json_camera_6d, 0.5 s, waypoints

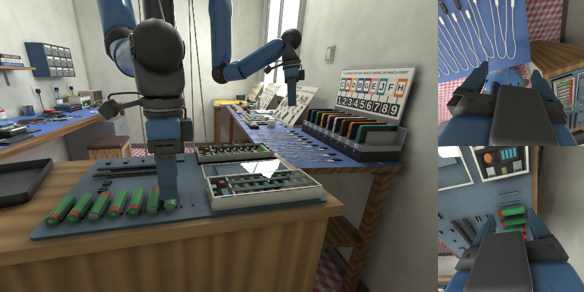R -92 64 372, -1 94 33, 20 32 -92, 71. L 289 -174 791, 11 96 25, -33 27 -91, 94. Base. Camera 1102, 1 -94 -33
{"right": {"position": [-0.092, 0.064, 0.372], "rotation": [0.979, -0.061, 0.193, 0.203, 0.322, -0.925], "gripper": 0.071}, "left": {"position": [0.289, -0.174, 0.791], "rotation": [0.939, -0.021, -0.343, -0.326, 0.269, -0.906], "gripper": 0.094}, "base": [0.000, 0.000, 0.000]}

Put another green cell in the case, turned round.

{"right": {"position": [-0.093, 0.085, 0.379], "rotation": [0.979, -0.058, 0.194, 0.203, 0.327, -0.923], "gripper": 0.071}, "left": {"position": [0.289, -0.174, 0.791], "rotation": [0.938, -0.019, -0.346, -0.328, 0.273, -0.904], "gripper": 0.094}, "base": [0.000, 0.000, 0.000]}
